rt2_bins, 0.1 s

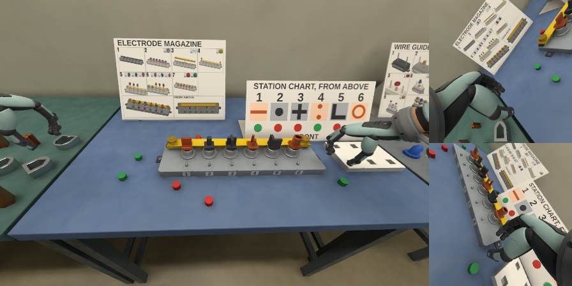R 543 -335 82, 1 0 -100, 85 53 1, 32, tips 12 17 105, 17 61 105, 3 62 105. L 562 341 137, 0 0 -100, -98 21 0, 35, tips 13 -15 105, 17 -63 106, 4 -63 105. Base. Head -3 18. Camera 291 -6 345, 76 -5 -65, -5 -100 2

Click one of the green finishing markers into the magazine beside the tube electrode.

0 122 122 119 128 128 140 154 128 128 128 128 128 128 128 128 128 128 128 128 128 128 128 143 128 128 128 128 128 128 128 128 128 128 128 128 128 128
